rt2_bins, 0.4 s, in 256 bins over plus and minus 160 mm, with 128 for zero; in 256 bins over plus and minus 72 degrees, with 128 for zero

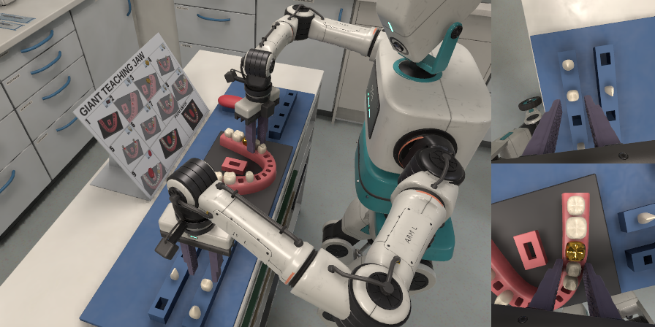R 419 -18 71, 0 0 -100, -51 -86 0, 35. L 450 418 111, 0 0 -100, 99 -13 0, 38. Base. Camera 298 786 799, 13 -70 -70, -98 -19 0

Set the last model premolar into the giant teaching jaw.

0 128 128 131 128 128 128 180 128 128 94 128 128 128 179 128 128 128
